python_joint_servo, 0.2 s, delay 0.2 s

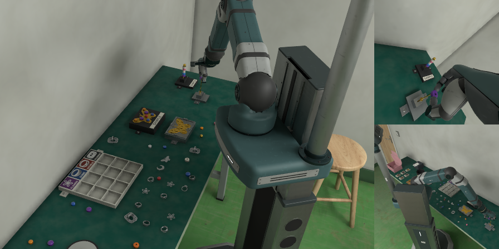R joints 97 60 89 -9 0, -1 -648 113, 0 -5 -100, -12 -99 5, 10, tips 17 24 106, 19 54 108, 6 43 72. Torso joints 777. Base. Camera 540 905 1083, -24 -76 -60, -96 26 6
arm.servo_j([1.688, 1.039, 1.562, -0.159, 0.006])
arm.gripper.move(0.010)
arm.move_thumb(0.017, 0.024, 0.106)
arm.move_index(0.019, 0.054, 0.108)
arm.move_middle(0.006, 0.043, 0.072)
torso.move(0.777)
base.move(0.000, 0.000, 0.000)

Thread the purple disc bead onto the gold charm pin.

arm.servo_j([1.704, 1.056, 1.518, -0.130, 0.001])
arm.gripper.move(0.009)
arm.move_thumb(0.017, 0.024, 0.107)
arm.move_index(0.019, 0.053, 0.108)
base.move(0.000, 0.000, -0.001)
